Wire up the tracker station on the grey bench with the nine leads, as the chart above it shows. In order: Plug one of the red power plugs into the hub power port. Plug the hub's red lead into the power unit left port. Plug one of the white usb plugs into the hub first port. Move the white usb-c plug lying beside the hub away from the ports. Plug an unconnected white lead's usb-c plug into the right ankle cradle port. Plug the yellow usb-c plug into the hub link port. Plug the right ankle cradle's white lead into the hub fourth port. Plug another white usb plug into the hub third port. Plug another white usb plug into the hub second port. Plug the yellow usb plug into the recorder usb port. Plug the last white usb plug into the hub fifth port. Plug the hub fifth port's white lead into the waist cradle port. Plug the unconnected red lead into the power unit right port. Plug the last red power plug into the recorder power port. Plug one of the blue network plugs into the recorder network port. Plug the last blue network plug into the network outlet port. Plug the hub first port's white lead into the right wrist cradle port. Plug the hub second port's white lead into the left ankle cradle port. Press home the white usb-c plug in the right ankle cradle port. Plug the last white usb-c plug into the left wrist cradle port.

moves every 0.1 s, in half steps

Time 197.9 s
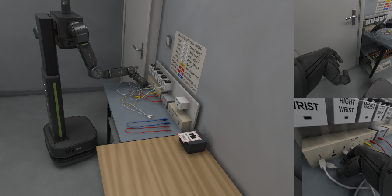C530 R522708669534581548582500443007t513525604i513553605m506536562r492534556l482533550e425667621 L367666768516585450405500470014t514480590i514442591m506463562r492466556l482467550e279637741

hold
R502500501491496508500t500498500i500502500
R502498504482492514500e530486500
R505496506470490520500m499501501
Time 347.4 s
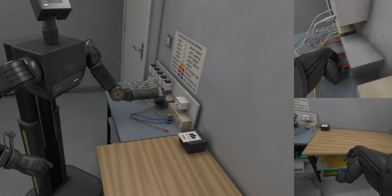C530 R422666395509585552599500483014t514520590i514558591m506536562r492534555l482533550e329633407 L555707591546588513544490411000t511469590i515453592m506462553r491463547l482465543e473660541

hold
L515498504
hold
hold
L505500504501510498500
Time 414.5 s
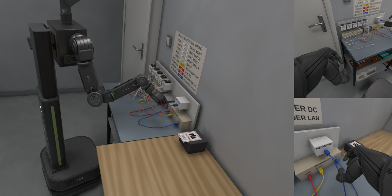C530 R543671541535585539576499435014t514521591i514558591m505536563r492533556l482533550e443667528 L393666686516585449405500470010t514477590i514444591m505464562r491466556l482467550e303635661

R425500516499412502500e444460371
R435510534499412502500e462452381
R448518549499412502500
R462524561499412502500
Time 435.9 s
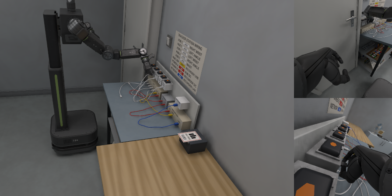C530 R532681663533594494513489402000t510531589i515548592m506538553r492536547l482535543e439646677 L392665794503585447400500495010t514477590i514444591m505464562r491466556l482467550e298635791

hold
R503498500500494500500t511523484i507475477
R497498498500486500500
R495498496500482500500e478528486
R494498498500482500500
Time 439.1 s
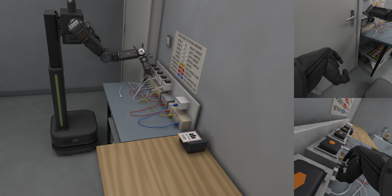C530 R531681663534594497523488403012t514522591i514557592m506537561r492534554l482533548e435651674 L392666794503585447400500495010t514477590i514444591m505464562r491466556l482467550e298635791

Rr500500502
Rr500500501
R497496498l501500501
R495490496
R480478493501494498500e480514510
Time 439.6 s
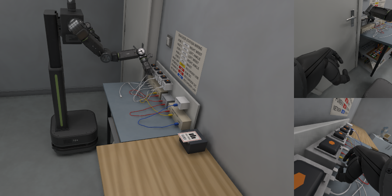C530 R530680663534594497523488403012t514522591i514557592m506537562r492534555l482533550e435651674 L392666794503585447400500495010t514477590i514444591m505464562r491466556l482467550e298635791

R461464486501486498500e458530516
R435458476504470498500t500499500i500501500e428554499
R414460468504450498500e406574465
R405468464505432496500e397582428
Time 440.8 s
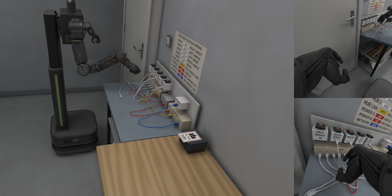C530 R497678657514592537597495477014t514521591i514558592m506537562r492534555l483533550e401669635 L392666794503585447400500495010t514477590i514444591m505464562r491466556l482467550e298635791

R482578534511408506500
R493584540510410507500
R497590540510414507500
R500584537508426506500
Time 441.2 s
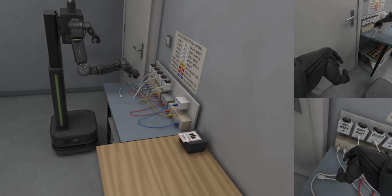C530 R495691664491590542597499524014t514521591i514558592m506537562r492534555l483533550e404665625 L392666794503585447400500495010t514477590i514444591m505464562r491466556l482467550e298635791

R500572533506444505500
R500550523503464502500
R499530512
hold
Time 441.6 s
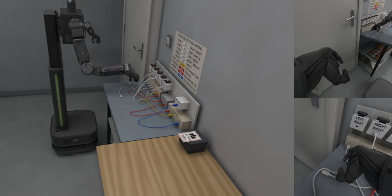C530 R495699667481589541590500543014t514521591i514558592m506537562r492534555l483533550e410663624 L392666794503585447400500495010t514477590i514444591m505464562r491466556l482467550e298635791

R497504500
hold
hold
R484508501
R469520504
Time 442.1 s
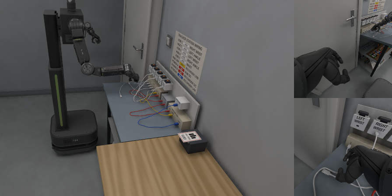C530 R495699667481589541590500543014t514521591i514558592m506537562r492534555l483533550e410663624 L392666794503585447400500495010t514477590i514444591m505464562r491466556l482467550e298635791

R452538507502500501500
R445550506
R455554504e459516512
R470550503
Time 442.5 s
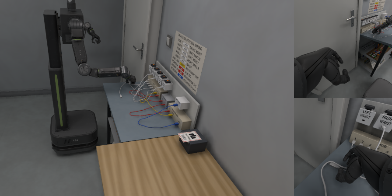C530 R489705668481589541590500543014t514521591i514558592m506537562r492534555l483533550e403665625 L392666794503585447400500495010t514477590i514444591m505464562r491466556l482467550e298635791

R486536502
R493524500
R494514498
R492508497
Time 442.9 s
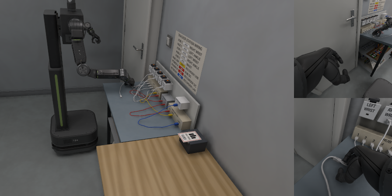C530 R486711668480589541590500543014t514521591i514558592m506537562r492534555l483533550e402666626 L392666794503585447400500495010t514477590i514444591m505464562r491466556l482467550e298635791

R486504495
R482502494
R480502493
R483500492
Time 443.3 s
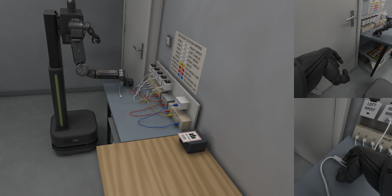C530 R484711668480589541590500543014t514521591i514558592m506537562r492534555l482533550e400666625 L392666794503585447400500495010t514477590i514444591m505464562r491466556l482467550e298635791

R491500496l499500500
R500498500i500499500
R504498501
hold
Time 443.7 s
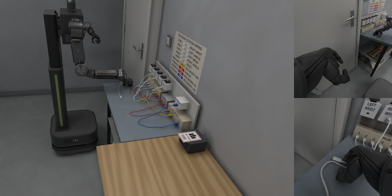C530 R483711667480589541590500543013t514521591i514557592m506537562r492534555l481533550e399666625 L392666794503585447400500495010t514477590i514444591m505464562r491466556l482467550e298635791

Rl501500500
hold
R500498500
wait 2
R500494497498502499500
R499488492496502499500
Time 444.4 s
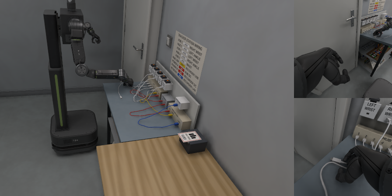C530 R484711668480589541590500543013t514521591i514557592m506537562r492534555l482533550e399666625 L392666794503585447400500495010t514477590i514444591m505464562r491466556l482467550e298635791

R492488487
R486492482
R482502484
R480508487
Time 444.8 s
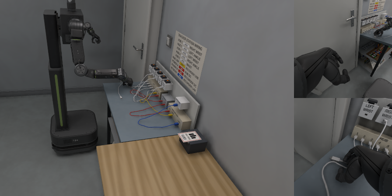C530 R482710665481590540591500542013t514521591i514557592m506537562r492534555l482533550e398666623 L392666794503585447400500495010t514477590i514444591m505464562r491466556l482467550e298635791

R479510492
R474508491
R464506488
R452504484i500501500
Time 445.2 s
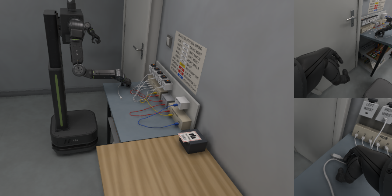C530 R479711664481590540591500542013t514521591i514557592m506537562r492534555l482533550e394666622 L392666794503585447400500495010t514477590i514444591m505464562r491466556l482467550e298635791

R443502480
R440502477
R449502482i500499500
R462500487
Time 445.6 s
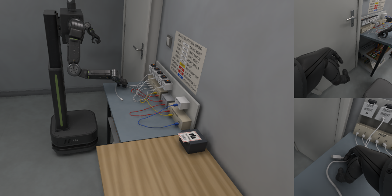C530 R471711661482590540591500542015t514521591i514560592m506537562r492534555l482533550e386665619 L392666794503585447400500495010t514477590i514444591m505464562r491466556l482467550e298635791

R481490496500498500500i500497500
R498478503500496500500i501494499
R524466515502492501500i501493499
R552460527502488501500i500498500
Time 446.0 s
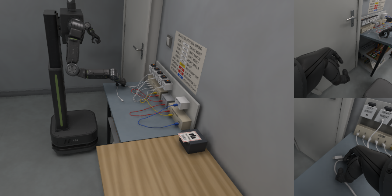C530 R469709661481590540590500543014t514521591i514557592m506537562r492534555l482533550e385665618 L392666794503585447400500495010t514477590i514444591m505464562r491466556l482467550e298635791

R575468536502486501500i500501500
R584478541502486501500
R574486538502488501500
R557492528
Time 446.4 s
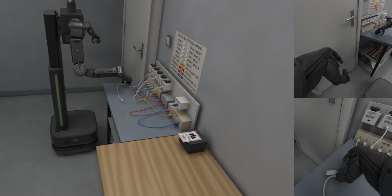C530 R479705666477589539587500549013t514521591i514557592m506537562r492534555l482533550e399664621 L392666794503585447400500495010t514477590i514444591m505464562r491466556l482467550e298635791

R532496517
R517498508
hold
hold
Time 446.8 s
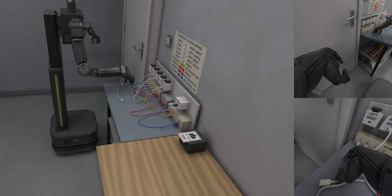C530 R485704669476589539586500552013t514521591i514557592m506537562r492534555l482533550e404664622 L392666794503585447400500495010t514477590i514444591m505464562r491466556l482467550e298635791

hold
hold
R488498499502490501500
R478498496504478501500
R464500495508458503500e520478467
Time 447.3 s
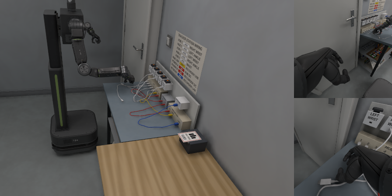C530 R484704669475589538584500555013t514521591i514557592m506537562r492534555l482533550e405664622 L392666794503585447400500495010t514477590i514444591m505464562r491466556l482467550e298635791

R455504494508442506500e537462450
R449510492508436506500e546454442
R447518490507440508500e546454449
R457526490505458506500e531466466
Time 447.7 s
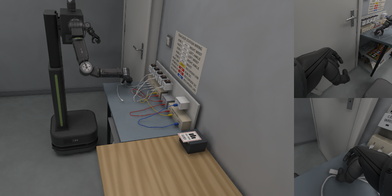C530 R476706668462587532563500577013t514521591i514557592m506537562r492534555l482533550e410658615 L392666794503585447400500495010t514477590i514444591m505464562r491466556l482467550e298635791

R469530492e519480482
R482526494e508490493
R492518497e504498498
R499510502e505500504
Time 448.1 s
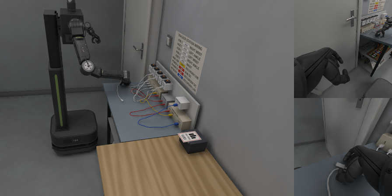C530 R473710667457585529555500583013t514521591i514557592m506537562r492534555l482533550e412656612 L392666794503585447400500495010t514477590i514444591m505464562r491466556l482467550e298635791

R504506505
R506504509
R507502510
R506502509
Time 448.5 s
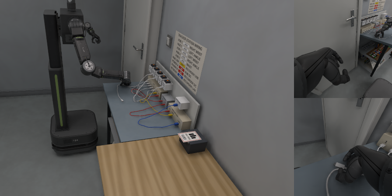C530 R473711669457585529555500584013t514521591i514557592m506537562r492534555l482533550e413656614 L392666794503585447400500495010t514477590i514444591m505464562r491466556l482467550e298635791

hold
hold
hold
Rt500501500
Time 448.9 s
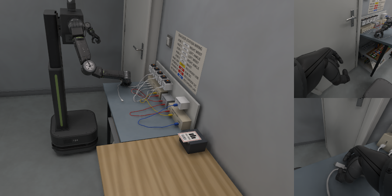C530 R474711669457585529555500583014t514521591i514557592m506537562r492534555l482533550e414656614 L392666794503585447400500495010t514477590i514444591m505464562r491466556l482467550e298635791

hold
hold
R500500500501504498500
R500502500501510498500
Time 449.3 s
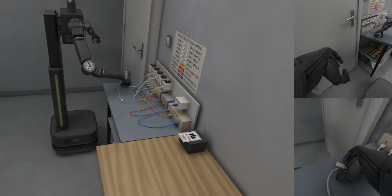C530 R474711669457586529555500583013t515521591i514557592m506537562r492534555l482533550e414656614 L392666794503585447400500495010t514477590i514444591m505464562r491466556l482467550e298635791

hold
R500504500t499501500
hold
hold
Rt499503500i500497500
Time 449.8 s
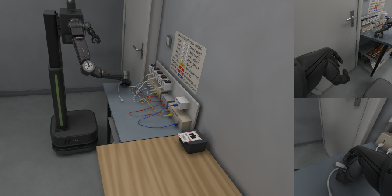C530 R474711669459586531559499581013t515521590i514557592m506537562r492534555l482533550e413657614 L392666794503585447400500495010t514477590i514444591m505464562r491466556l482467550e298635791

Rt499505500i500495500
Rt499500500
Ri500495500
R499502502i501495500
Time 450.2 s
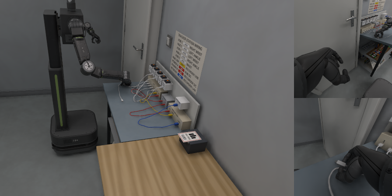C530 R474711669459586531559499581009t515523590i515553592m506537562r492534555l482533550e413657614 L392666794503585447400500495010t514477590i514444591m505464562r491466556l482467550e298635791

Ri500495500
Ri500495500
Ri500495500
Ri501495500
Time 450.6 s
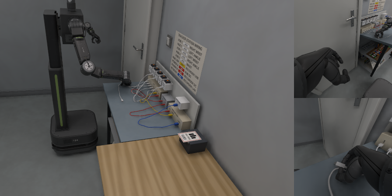C530 R474711670459586531559499581007t515522590i515547592m506537562r492534555l482533550e413657614 L392666794503585447400500495010t514477590i514444591m505464562r491466556l482467550e298635791

R498502499t500502500i501498498
Rt500506499i501495496m500500499r500500499l500500499
Rt500510497i501492494m500500497r500500497l500500498
Rt500510496i502490494l501500498
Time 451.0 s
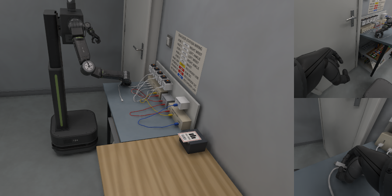C530 R474711670459586531559499581004t515525590i516546592m506537561r492534554l482533549e413657614 L392666794503585447400500495010t514477590i514444591m505464562r491466556l482467550e298635791

Rt500510496i502489494m500500497r500500498l501500498
Rm500500497r500500498l501500498
Rt500510496i503488493r500500498l500500498
Rm500500497r500500498l500500498
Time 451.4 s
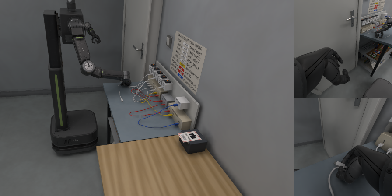C530 R474711669459586531559499581004t516525590i515546593m506537556r492534551l482533546e413657614 L392666794503585447400500495010t514477590i514444591m505464562r491466556l482467550e298635791

Rr500500498l500500498
hold
Rm500500498r500500498l500501498
R499498502500502500500t500509496i502489493r500501498
R499494502500504500500i502489494m500501498
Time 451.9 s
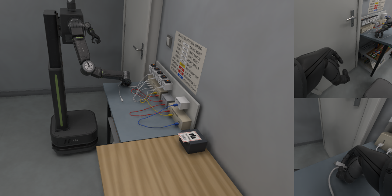C530 R474711670459586531559499581004t515525590i516546593m506537553r492534548l482534544e413657614 L392666794503585447400500495010t514477590i514444591m505464562r491466556l482467550e298635791

R505484504500516500500t500508496l500501499
R512474507500528500500r499501499
R523472510500544500500t500508497
R532478514500554500500l500501500
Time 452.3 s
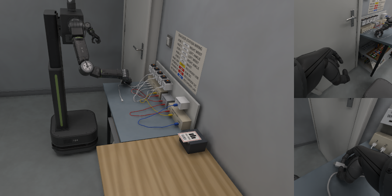C530 R476708671462586535568500573004t515526591i517546593m506538552r491535547l482535543e410657612 L392666794503585447400500495010t514477590i514444591m505464562r491466556l482467550e298635791

R538486513500562500500i500490494r500501499
R539492514500566500500
R540496513501566498500
R543500510501566498500
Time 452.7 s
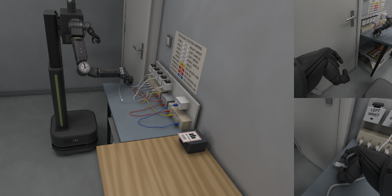C530 R483707673478586546590500543004t514526591i519545593m506538552r491536547l482535543e406658613 L392666794503585447400500495010t514477590i514444591m505464562r491466556l482467550e298635791

R544504508501568498500
R544510505501568498500
R536518505501562498500
R528526503501550498500
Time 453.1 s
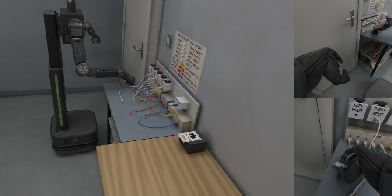C530 R490708675495585552599500510003t514526591i519545593m506538552r491536547l482535543e402663619 L392666794503585447400500495010t514477590i514444591m505464562r491466556l482467550e298635791

R517524500500532500500
R508520499498518499500t502508496
hold
hold
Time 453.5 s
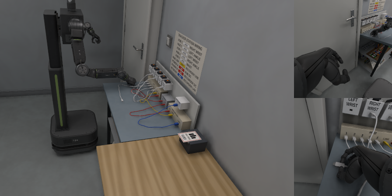C530 R492711675500585552600500500004t514526591i519545593m506538552r491536547l482535543e399666625 L392666794503585447400500495010t514477590i514444591m505464562r491466556l482467550e298635791

hold
hold
hold
Rt500505498i497494496m500499502r500500501l500500501
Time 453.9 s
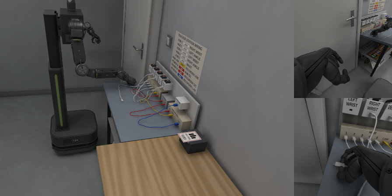C530 R492711675501586552600499499004t515526591i519545593m506538552r492536547l482535543e399666625 L392666794503585447400500495010t514477590i514444591m505464562r491466556l482467550e298635791

Rt500500499i496503498m500499505r500498505l501498504
Rt500497500i497510499m500498507r500497506l501498504
Rt500496500i499511499m500499507r500499506l501498505
Rt500496500i499509499m499500505r500500504l500499504
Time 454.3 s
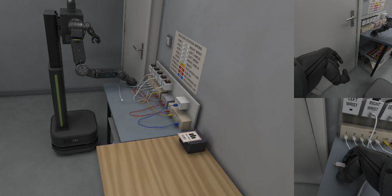C530 R492711675501586552600499499010t515523590i515555592m506536561r492534553l483533548e399666625 L392666794503585447400500495010t514477590i514444591m505464562r491466556l482467550e298635791

Ri499504500l500500504
Ri499501500l500500503
Ri500499500r500500501
Rt500501500i500499500
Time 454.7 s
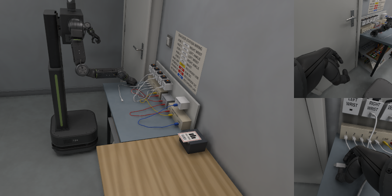C530 R492711675501586551600499499013t514521590i514557591m505536562r492534556l483532551e399667625 L392666794503585447400500495010t514477590i514444591m505464562r491466556l482467550e298635791

R500498500
hold
R500496500
R501494498
R500492497
Rl500500499
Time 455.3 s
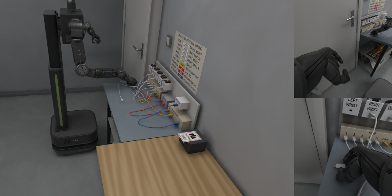C530 R492711675501586552600500499012t514522590i514557591m505536562r492534556l482533551e399666625 L392666794503585447400500495010t514477590i514444591m505464562r491466556l482467550e298635791

R498494499
hold
hold
hold
R497498498500502500500
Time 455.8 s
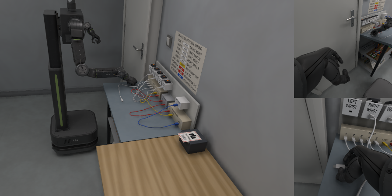C530 R492710675501586552600500499012t514522590i514557591m505536562r492534556l482533550e399666625 L392666794503585447400500495010t514477590i514444591m505464562r491466556l482467550e298635791

R492496497
R486494495502506501500
R482494494502508501500
R485498494
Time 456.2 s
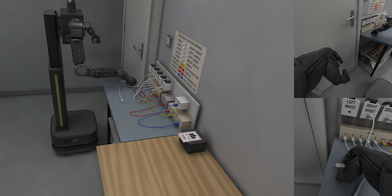C530 R491709674502585552600500497012t514522590i514557591m505536562r492534556l482533550e397667625 L392666794503585447400500495010t514477590i514444591m505464562r491466556l482467550e298635791

R491500496500506500500
hold
R498502499
hold
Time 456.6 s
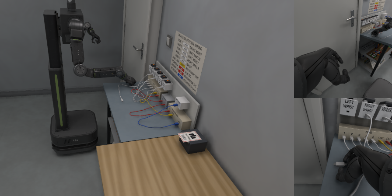C530 R490709674503585552600500494012t514522590i514557591m505536562r492534556l482533550e395667626 L392666794503585447400500495010t514477590i514444591m505464562r491466556l482467550e298635791

Rt500502500i500497500
Rt500504500i501495500
hold
Rt500503500i501495500
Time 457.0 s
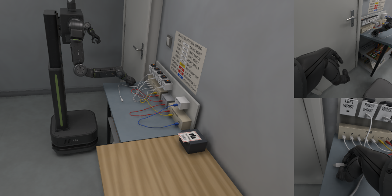C530 R490710674503585552600500494006t515526590i515553592m505536562r492534556l482533550e395667626 L392666794503585447400500495010t514477590i514444591m505464562r491466556l482467550e298635791

Ri500495500
Rt500502500i500495500
Rt500502500i500495500
Rt500500499i500498498
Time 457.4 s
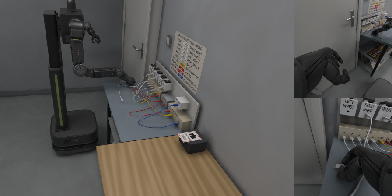C530 R490709674503585552600500494003t515527591i515549593m505536562r492534556l482533550e395667626 L392666794503585447400500495010t514477590i514444591m505464562r491466556l482467550e298635791

Rt501505497i502494495m500500498r500500498l500500498
Rt501509495i502490493m501500497
Rt501511495r500500497l501500498
Rt501508497i501492497m500500497l501500498
